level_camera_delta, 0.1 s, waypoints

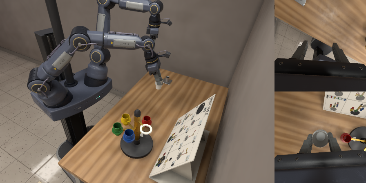R 136 559 826, 36 93 -8, -22 0 -98, 39. L 107 459 1063, -1 100 0, -6 0 -100, 64. Base. Camera 816, 1 61 79, 100 -2 0

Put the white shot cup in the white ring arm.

R505500441500497500492 L500500500 B500500500
